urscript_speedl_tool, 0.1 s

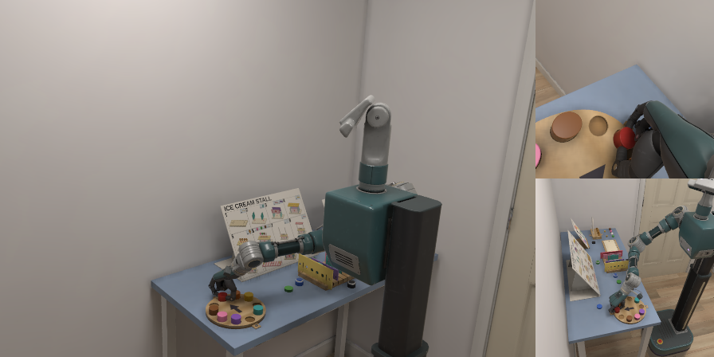R -124 898 1543, 0 100 1, -84 0 55, 16, tips 17 25 107, 18 67 108, 7 45 63, -10 43 56, -22 42 51. Base. Camera 910, 1 28 96, 100 -4 0

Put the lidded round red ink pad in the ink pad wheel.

speedl(in_tool([0.000, 0.000, 0.000, 0.00, 0.00, 0.00]), a=5)
rq_move(253)
set_thumb([-0.010, -0.030, 0.010])
set_index([-0.010, 0.040, 0.020])
set_middle([0.000, 0.000, 0.000])
set_ring([0.000, 0.000, 0.000])
set_little([0.000, 0.000, 0.000])
set_base([0.000, 0.000, 0.00])
